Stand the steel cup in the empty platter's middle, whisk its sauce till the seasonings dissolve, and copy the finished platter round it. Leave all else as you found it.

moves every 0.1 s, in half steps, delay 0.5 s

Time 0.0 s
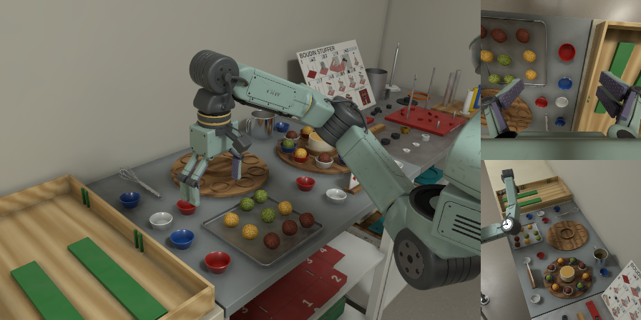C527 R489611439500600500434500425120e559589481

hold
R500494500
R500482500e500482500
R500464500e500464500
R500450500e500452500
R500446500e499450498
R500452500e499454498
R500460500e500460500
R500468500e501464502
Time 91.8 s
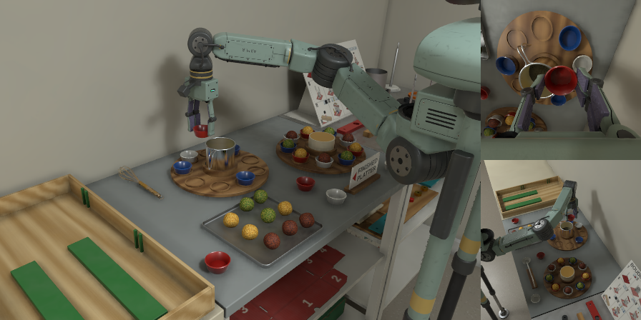C527 R475619545500600499422501563054e564572540

R500542500
R499522498
hold
hold
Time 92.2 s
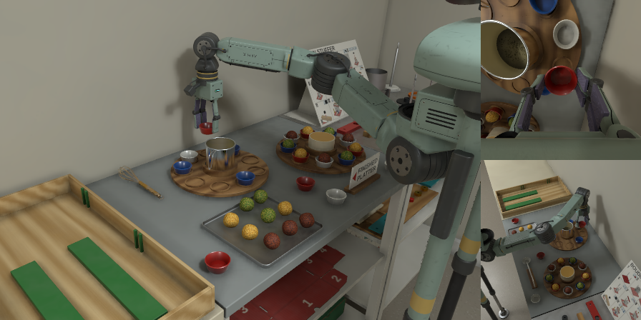C527 R477628564500600499426501568054e564578542

R500500500
hold
hold
hold
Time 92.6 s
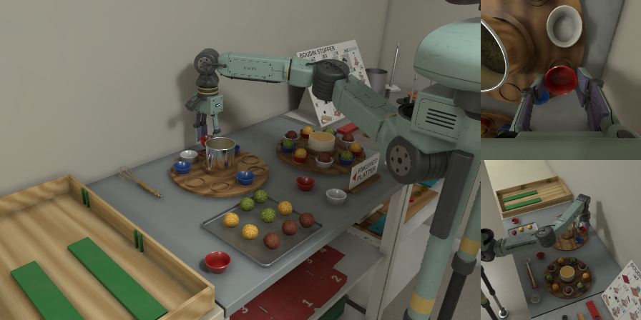C527 R477638565500600500427500568054e564582544

hold
hold
R498514500
R499530498
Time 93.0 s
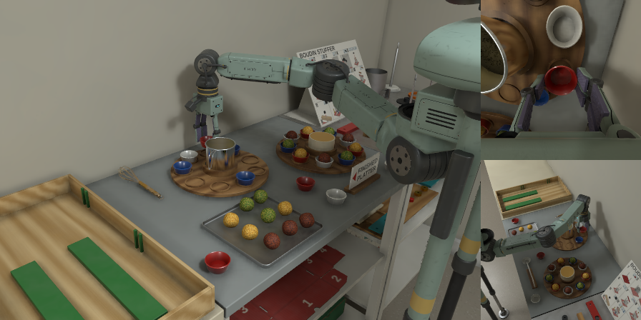C527 R477638565500600500427500568054e565583544

R499534498
R500526500
R500516500
R502508500498500500510
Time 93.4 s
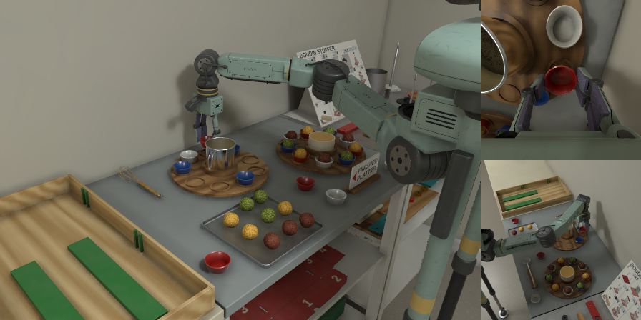C527 R477639565500600500426500568054e565583544

hold
R500500500
hold
R500494500
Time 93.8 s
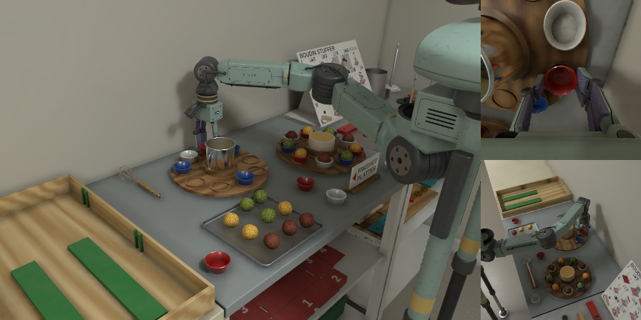C527 R476644565500600500426500568054e565585544

R500466500
R499432498502500500506
R500404484
R504396466
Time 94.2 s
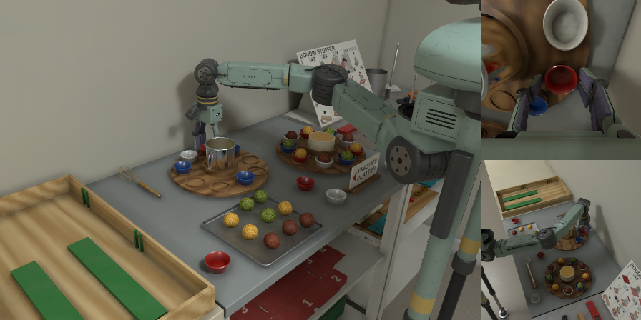C527 R477645565500600499426501568064e565586545

R508420428
R510458393
R511486373e523468498
R515496368
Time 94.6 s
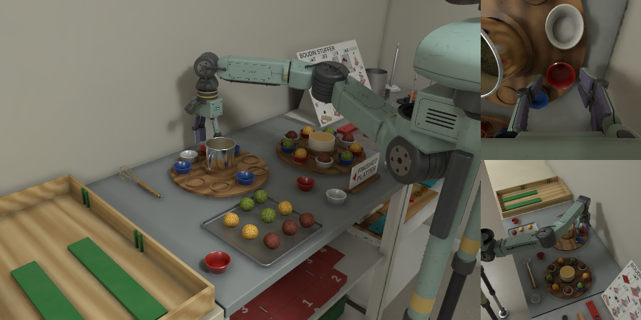C527 R477638565500600500426500568064e564583544

R516500364
R513502367e492506498
R512504369e482514498
R513506365
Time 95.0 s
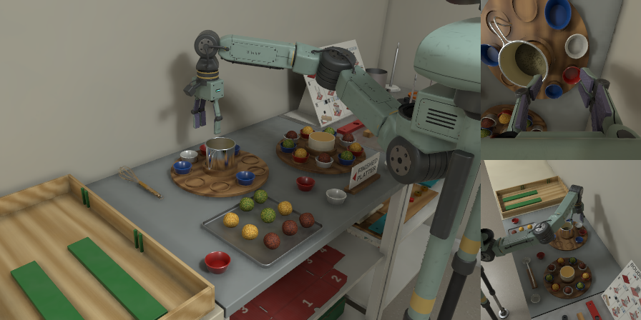C527 R478623554500600500426500568066e567573542

R514508363
R513512365e456516485
R512516371e449524483
R513520367e445514474
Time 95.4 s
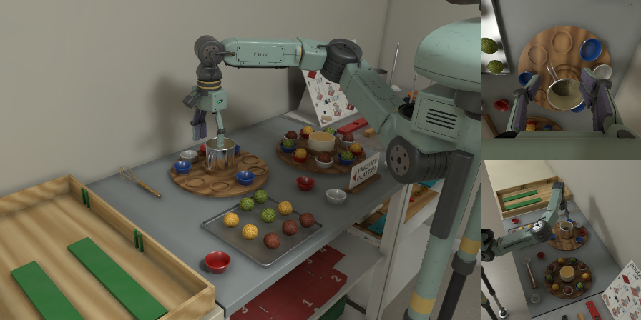C527 R481621523500600501426499568070e569569541

R513520367
R515520366498500500500
R514520371e436506451
R513518375e429524447
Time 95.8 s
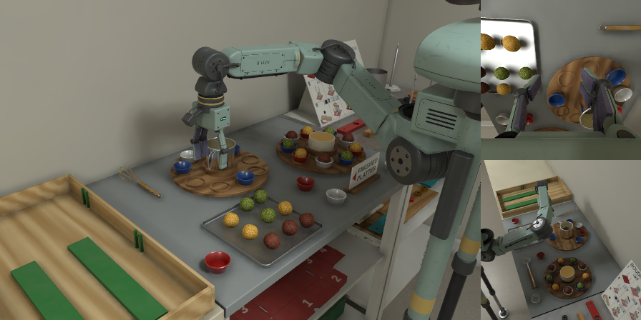C527 R484623495500600501427499568070e562570538

R511518381e432524444
R510516393
R509516407
R507516423
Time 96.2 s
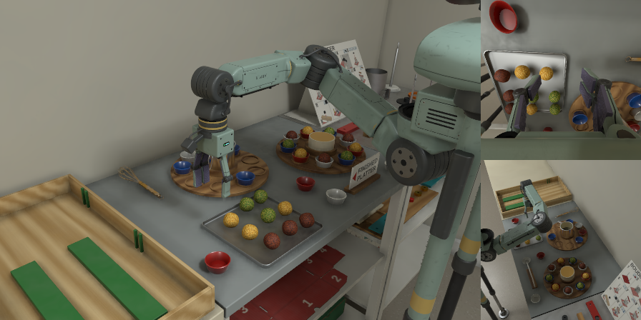C527 R487627467500600501427500568070e550570530

R504514451
R503508480
R501504494
hold
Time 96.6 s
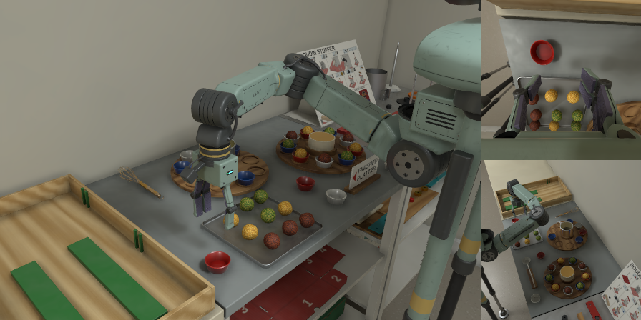C527 R489631442500600500427500568070e536574519

hold
hold
R501522502
R501546502
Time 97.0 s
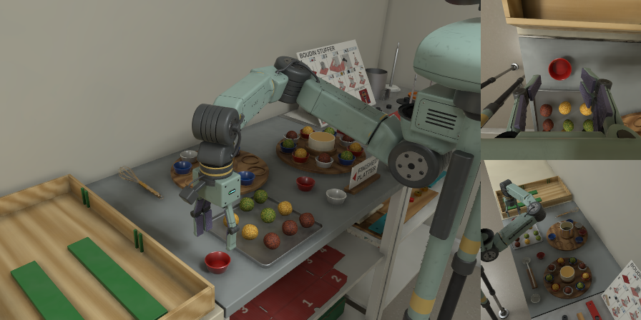C527 R490633431500600500427500568070e531574511

R501554502
R501548502
R500540500
R500534500
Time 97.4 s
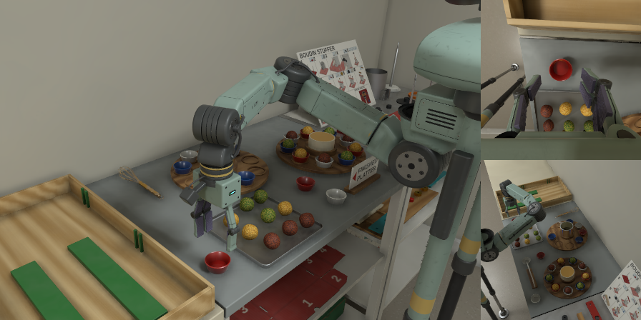C527 R491634430500600500427500568070e531574511

R500522500
R500514500500500500482
hold
hold
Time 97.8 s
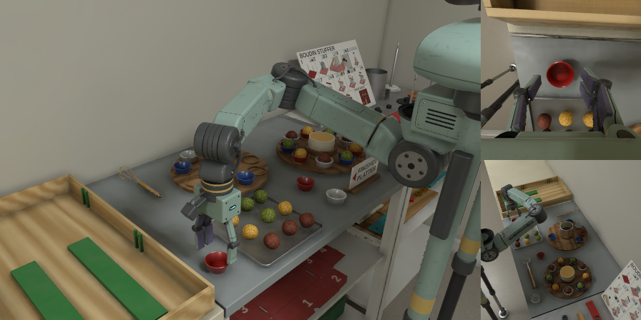C527 R491643431500600500426500568070e530578512

hold
hold
hold
R500496500
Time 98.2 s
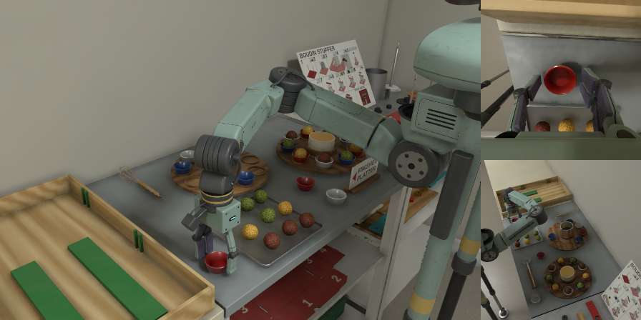C527 R491649431500600500426500568070e529581512

R499476504500502500500
R497456512500504500500
R493444537500514500500
R485444568500524500500
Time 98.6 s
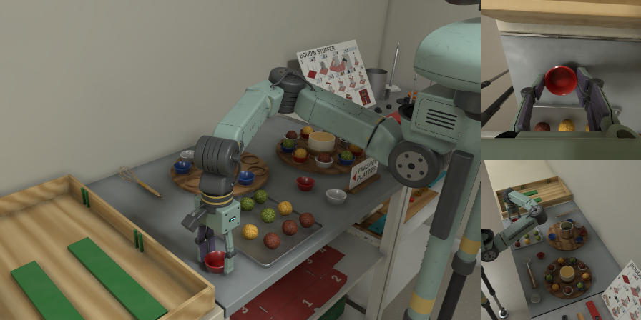C527 R491649431500600500426500568054e529581512

R478456596500532500500
R472466611500538500500
R473472617500542500500
R473474617500542500500
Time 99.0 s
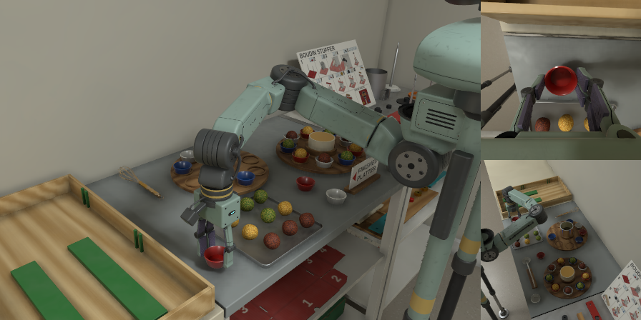C527 R491644432500600500427500569054e530579513

R473474617500540500500
R472474619500542498500
R472474619502542499500
R473474617502540500500
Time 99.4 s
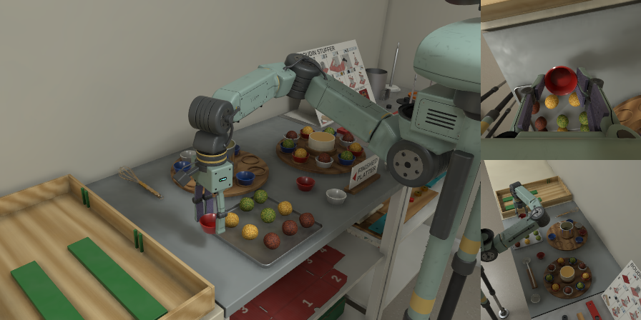C527 R486635450500600500444500583054e540574523

R473474617502540500500
R473478617502542500500
R474488611502540500500
R478502597500534500500
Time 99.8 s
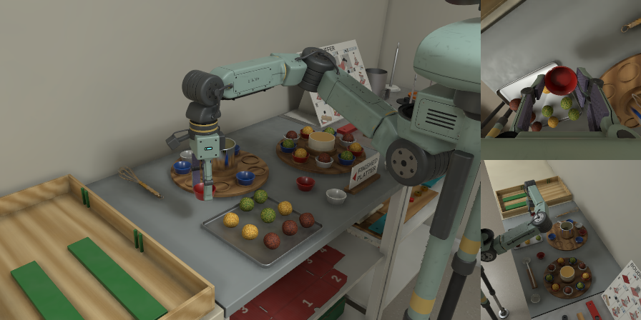C527 R481629472500600499469501595054e551572532

R484532572500524500500
R489560543502514500500
R494570515502506500500
R497560503
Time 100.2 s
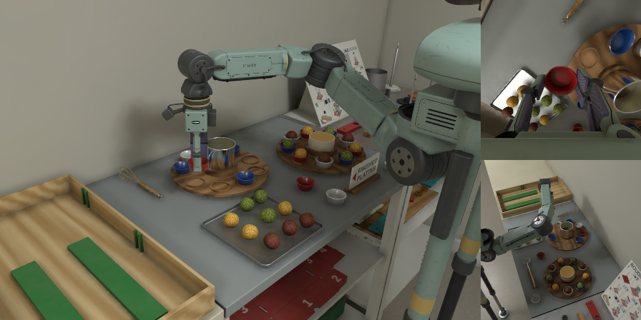C527 R474624500500600499503501600054e557570535

R500538500
R500520500
R500508498
hold
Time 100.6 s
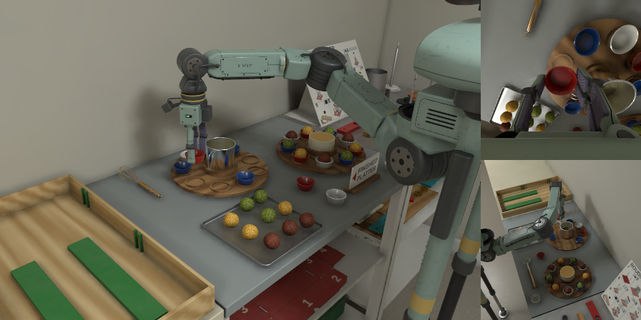C527 R471629516501600499521501598054e558574538

hold
hold
hold
hold
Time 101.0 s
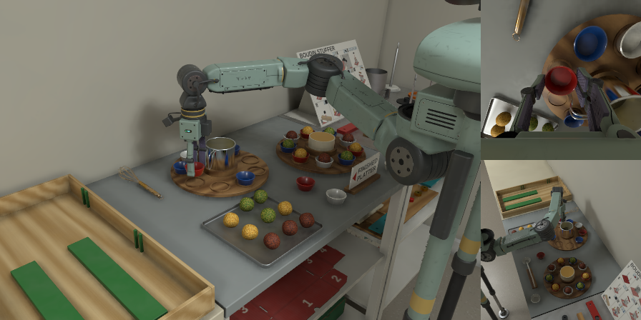C527 R470638517500600499522500598054e558578539

R498514500
R497528497502500500500e495518503
R499532498
R499524498
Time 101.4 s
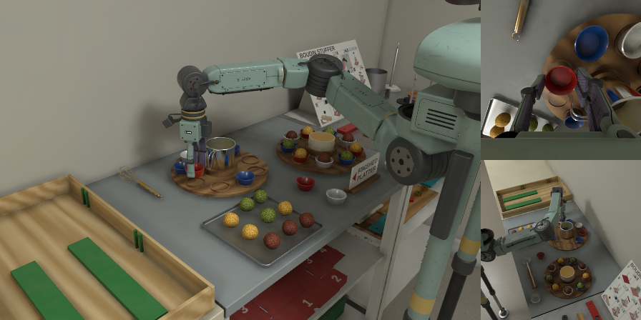C527 R471639517500600500522500598054e558578539

R500514500
R500508498500500500510
hold
hold
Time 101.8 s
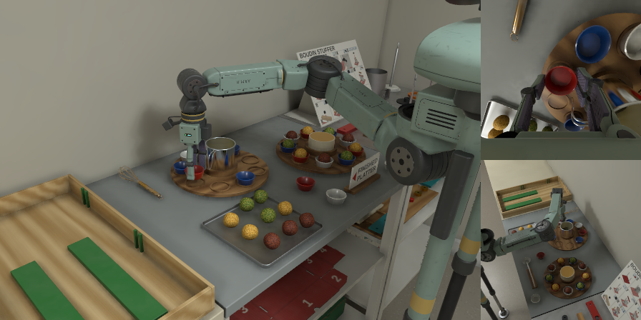C527 R470642516500600500522500598054e558580539

hold
R500494500
R500466500
R502434500500500500506
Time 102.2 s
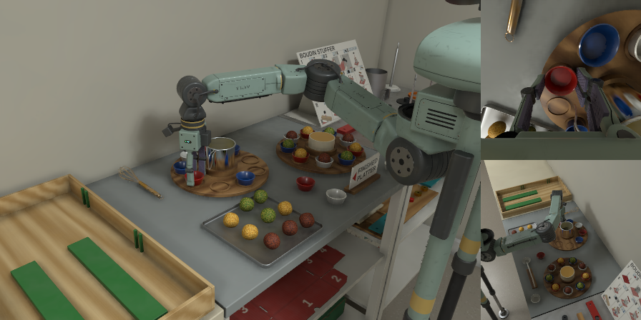C527 R470645516500600500522500598054e557582540

R514404503500502500500
R531394508
R568420515499504498500
R603456524497504495500
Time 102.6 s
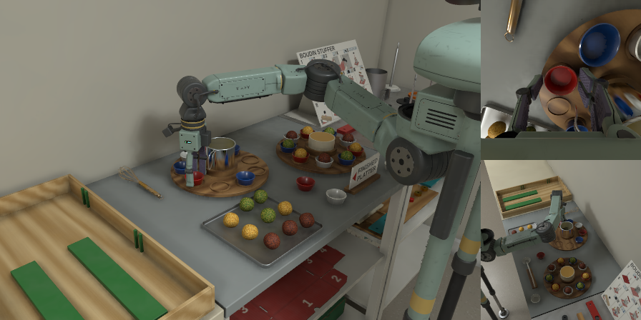C527 R470645516500600500522500598064e557581540

R625484529497506495500
R631496529497506495500
R633500529497506495500
R633502529498506493500
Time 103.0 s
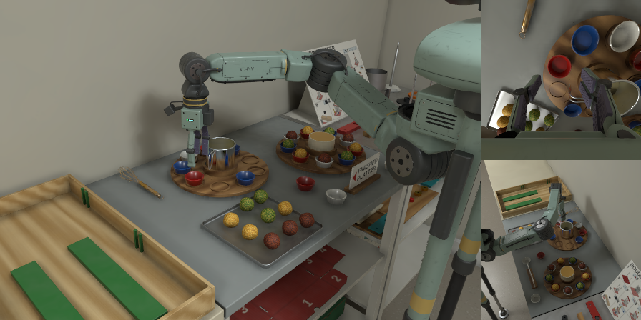C527 R473627517500600500523500597070e561573539

R631502529498508493500
R631502527498508493500
R631502529498506493500e628514493
R633502529498506493500e628520485
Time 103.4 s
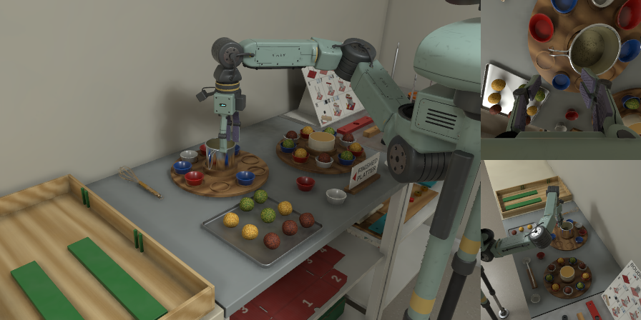C527 R497621522502600499527500596070e583568545

R633502529497506495500
R631502529497506495500
R631502529498506493500
R633502527498506493500
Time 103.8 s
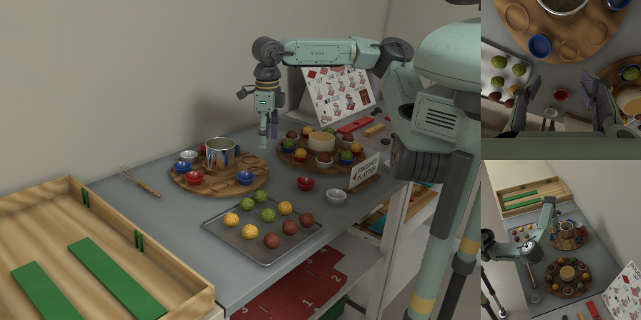C527 R521621527504600498531500595070e610568547

R633502527500506494500e615496420
R629502528499506496500e605492411
R629500528497506495500e592486404
R629502528497506495500e583492401
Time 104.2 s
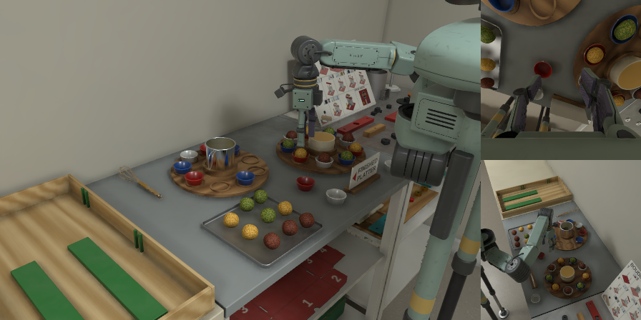C527 R548621533507600497535501594070e637572542

R629502528498508493500e570504410
R626506525500506494500e556496409
R610520523499506496500e543496420
R598536520499506496500e534512438
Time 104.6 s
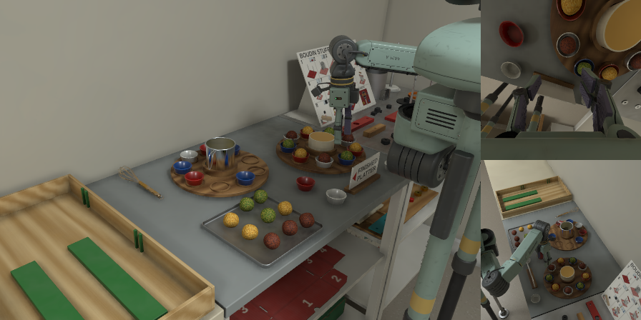C527 R579621540510599496540500592070e661574526

R574550519
R552556513501502496500e517516471
R529542507e505492481
R512522503500500498500e499480487
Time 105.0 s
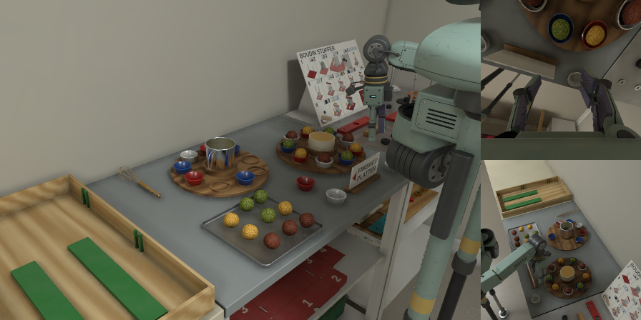C527 R606622546512599493544501590070e677573507

hold
hold
hold
R499522498
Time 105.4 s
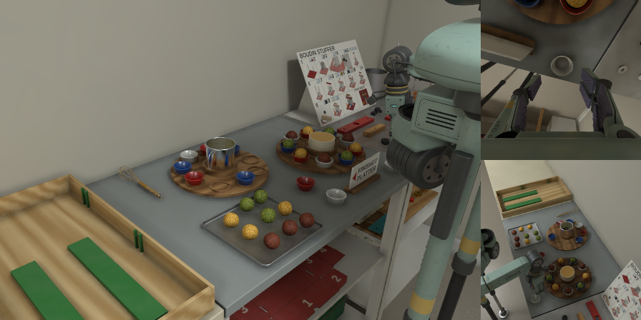C527 R623631550514599492547501588070e683577496

R497544497
R497552497
R497546497
R499540498
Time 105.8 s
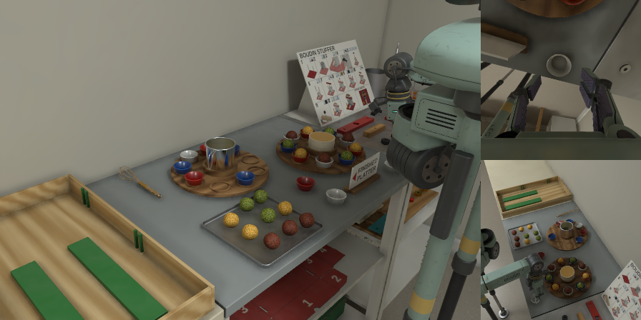C527 R624634550515599492547500588070e683574495

R500532500
R500522500
R500512500500500500483
R500504500
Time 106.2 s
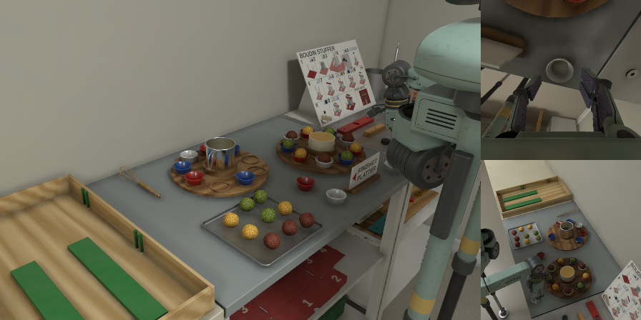C527 R624641550515599492547500588070e683577496

hold
hold
hold
R500500500500500500497
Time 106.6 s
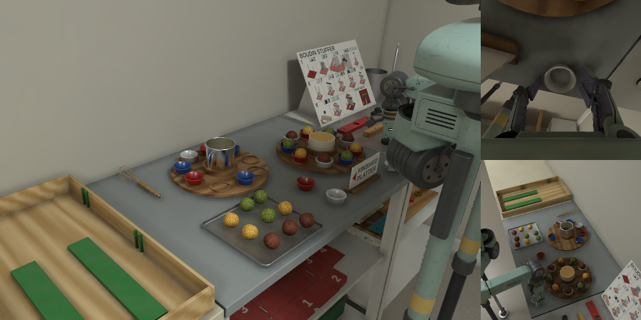C527 R624648549515599492547500588070e684581497

hold
hold
R500496500
R500474500
